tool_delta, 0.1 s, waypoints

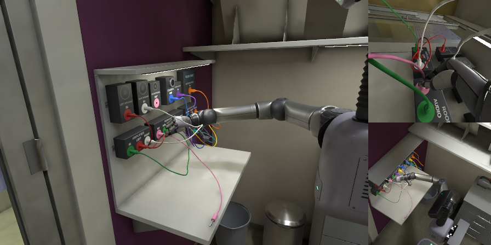R -89 308 853, -84 53 7, -42 -58 -69, 0, tips 17 27 107, 15 39 104, 5 38 53, -8 36 47. Base. Camera 534, -1 30 96, 100 4 0

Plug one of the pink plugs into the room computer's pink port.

R500497504502498500501t498532487i504480489m500500500r500500500 B501500500
